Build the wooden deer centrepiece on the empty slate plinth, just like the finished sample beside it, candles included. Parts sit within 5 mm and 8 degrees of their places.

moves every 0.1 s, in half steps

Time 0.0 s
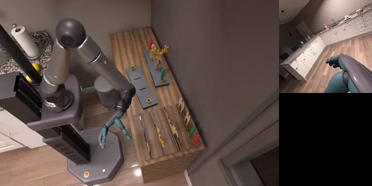C558 R470698308529537412405497468096t515488623i521606624m504606625r487607622l472604602e438608375

R498500498
B501495500
B505482500
B509467500
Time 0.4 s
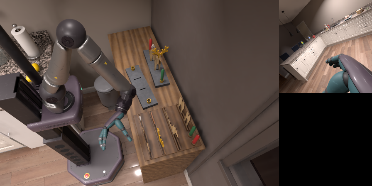C558 R472697305529536411405497468096t515488623i521606624m504606625r487607622l472604602e440608372

B512457500
B513456499
B510463499
B506478500
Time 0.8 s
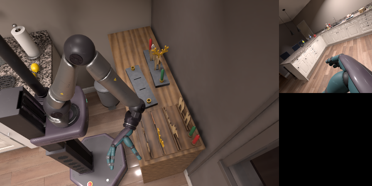C558 R482698286528537412405497468096t515488623i521606624m504606625r487607622l472604602e449608355

hold
hold
hold
hold
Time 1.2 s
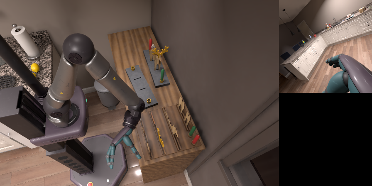C558 R481698288529537411405497468096t515488623i521606624m504606625r487607622l472604602e449608354

hold
hold
hold
R496498500
hold
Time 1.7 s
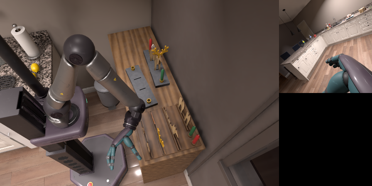C558 R481698287528537412405497468096t515488623i521606624m504606625r487607622l472604602e450608354

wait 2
R498500498
R502502496500500496500
R510508494502500488500
R520516492504500476500
R530526487507500466500
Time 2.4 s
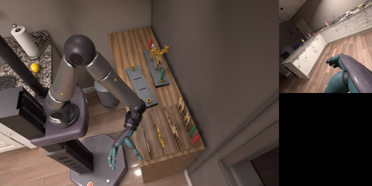C558 R483699286530536412405501468096t515488623i521606624m504606625r487607622l472604602e450608354

R538534485509500456500e510504482
R548540483513500444500e512506476
R560546481515502434500e514508472
R568552481521506426500e516510472
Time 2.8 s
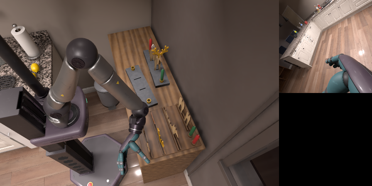C558 R492705284541530414411534470096t515488623i521606624m504606625r487607622l472604602e452609350

R576558483527510420500e517512468
R582560487532514413500e517512464
R588562488538520409500e517512460
R592562492544524407500e517514458
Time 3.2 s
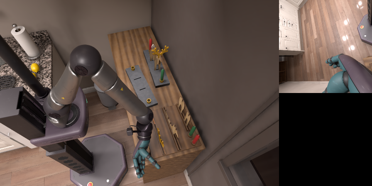C558 R504714281546523414433572483096t515488623i521606624m504606625r487607622l472604602e456611345

R594560496552528407500e515514454
R596556502558532407500e513514450
R596550508564534411500e511514448
R594544514571536417500e509516446
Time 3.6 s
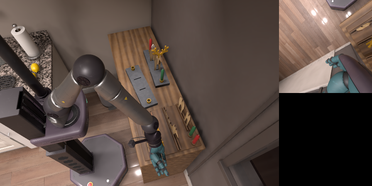C558 R521725281544524413482597517096t515488623i521606624m504606625r487607622l472604602e459614337

R592534518577536423500e507516446
R588524522581536429500e505516446
R582514525581534437500
R573504529581532445500e501516448
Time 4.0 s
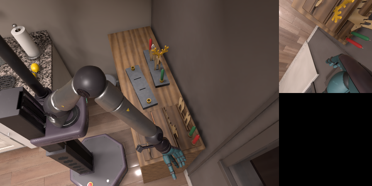C558 R537732284539543419532577556096t515488623i521606624m504606625r487607622l472604602e460617328

R564496527579530453500e499516452
R556488527577524459500e499514456
R546484527571520467500e499514458
R538478523566516473500e497512464
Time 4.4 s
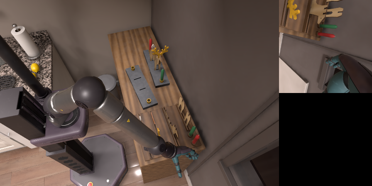C558 R549732290543568440561527574096t515488623i521606624m504606625r487607622l472604602e460619320

R528476519558514479500
R520478516548510483500
R514480514538508487500
R510484510528504492500
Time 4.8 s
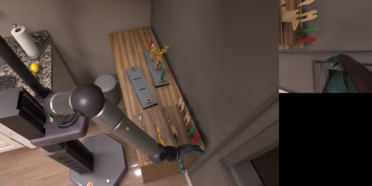C558 R554729294547579460568497574096t515488623i521606624m504606625r487607622l472604602e459621315

R504490506518502496500
hold
hold
hold
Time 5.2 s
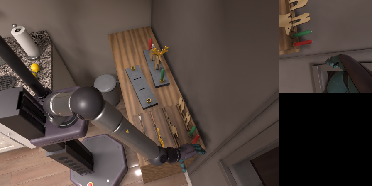C558 R555728295548581466568490573096t515488623i521606624m504606625r487607622l472604602e459622313

R498498500
hold
R500498506502502500500t500506501i500494501m500493500r500493500l500495503
R504502528508504504500t500512501i500488501m500488500r500488500l500491505
R511506552516506510500t500513501i500486501m500488500r500488500l500491504
R515506566524508518500t500512500i500489500m500488500r500488500l501490504
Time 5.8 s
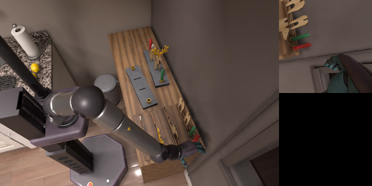C558 R557729300544584469570488570077t515501624i521592626m504594625r488594622l472595607e459622314

R517506568532510521500t500512500i500489500m500488500r500488500l501492503
R515504564536512525500t500512500i500489500m500488500r500488500l500483502
R515502564538514525500t500512500i500489500m500488500r500488500l500487501
R517500564538514527500t500511500i500488500m500488500r500488500l500491499
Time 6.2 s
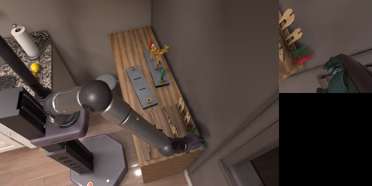C558 R559730312530594486577485562048t515515624i521578626m504578625r488578622l473578610e464623320

R517500564538514525500t500509500i500488500m500488500r500488500l500492499
R517500564538514527500t500509500i500488500m500488500r500488500l500489500
R517502564538514525500t500510500i500494500m500495500r500495500l500495500
R517502564538514525500t500503500i500496500m500495500r500496500l500496500
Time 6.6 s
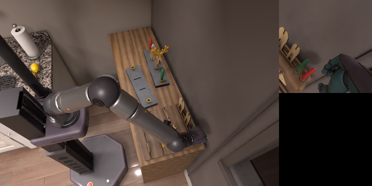C558 R562730324514599506584485552024t515527625i521565626m504566625r488566622l472569609e469627326

R517504562538514525500t500504500
R517504562538514525500t500502499i500497499l500498500
R517506562538514525500t501508498i500495499m500498499
R515508562538514525500t500501500i500500499m500500499
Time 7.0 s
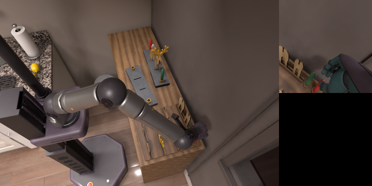C558 R565731336501596528590487542015t516532623i521561625m504563625r488565622l472567609e474633329

R515510564538512525500i500502500m500501500
R515514562538512525500
R513518560540514525500
R511526558540514525500
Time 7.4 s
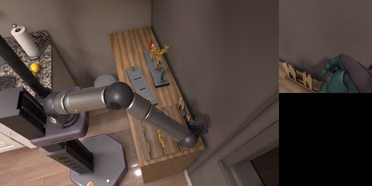C558 R567734347489586550594493532019t515530624i521564625m504564625r488565622l472567609e479640330

R509534556538514525500
R505546548530510521500e526562490
R503550538522508516500
R498536524514506508500
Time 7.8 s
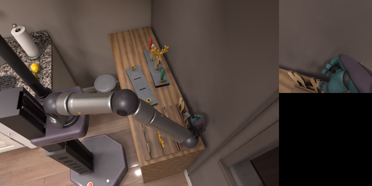C558 R568741356483574565597500526019t515530624i521564625m504564625r488565622l472567609e483650329

hold
hold
R496500500500500500500
R498500498
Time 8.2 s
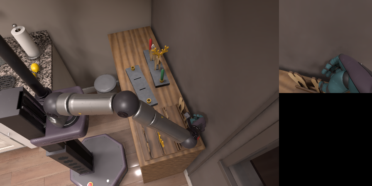C558 R568743357483573567597500525019t515530624i521564625m504564625r488565622l472567609e484652329

hold
hold
R496512504
R494532512500498500500
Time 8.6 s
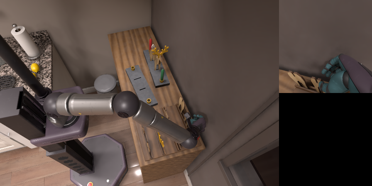C558 R568743356483573567597500525019t515530624i521564625m504564625r488565622l472567609e484653329

R492552518
R492562522
R492558520
R494548516
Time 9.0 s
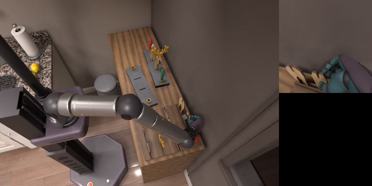C558 R567754360482572567597500526019t515530624i521564625m504564625r488565622l472567609e486659329

R494532510
hold
hold
hold
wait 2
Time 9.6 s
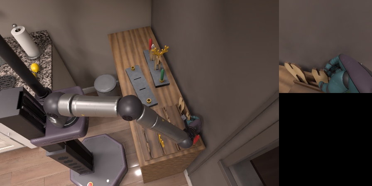C558 R567757361482573566597500526019t515530624i521564625m504564625r488565622l472567609e487662330

hold
R496496500
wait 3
Rt500501500i500498500m500499500
Rt500504500i501498500m500496499
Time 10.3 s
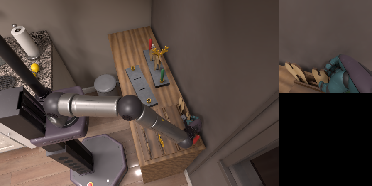C558 R567757361482573566597500526019t515530624i521564625m504564625r488565622l472567609e487661330

Ri501498500
Rt500504500i500497500m500496499
Rt500505500m500496499
Rt500505499i500497499
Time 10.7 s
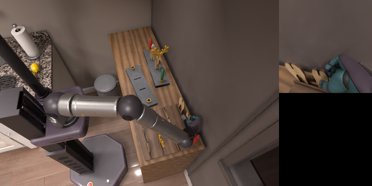C558 R567757361482573566597500526010t515535624i521560625m504559624r488565622l472567609e487661330

Rt501506499i500496499m500496499
Rt501506499m500496498
Ri500497499m500496498
Rt500507498i500497499
Rt500508498
hold
